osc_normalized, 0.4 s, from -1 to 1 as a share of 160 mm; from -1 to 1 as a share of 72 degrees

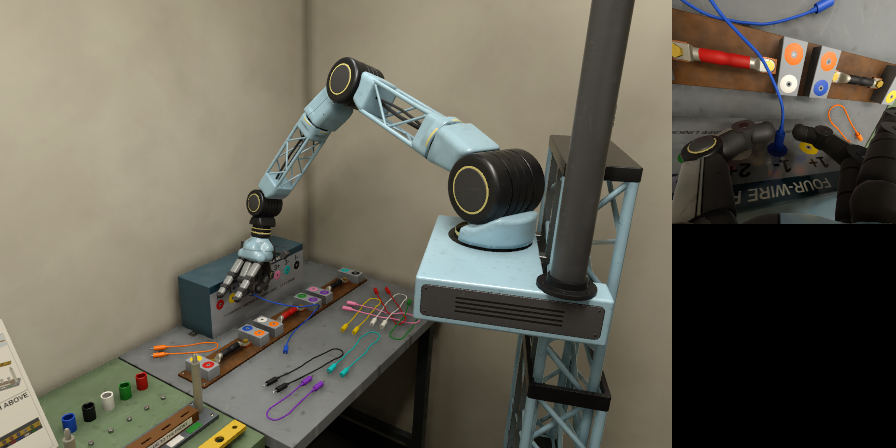R 724 -305 107, 5 24 -97, 19 95 25, 20, tips 0 -23 158, 30 124 157, 0 20 160, -30 123 159. Base. Camera 78 1042 832, 26 -91 -32, -96 -28 1

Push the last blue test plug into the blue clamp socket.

[-0.057, 0.035, 0.119, 0.000, 0.000, 0.003, 0.75, 0.000, 0.000, 0.000, 0.000, 0.000, 0.000, 0.000, 0.000, 0.000, 0.000, 0.000, 0.000, 0.000, 0.000, 0.000]
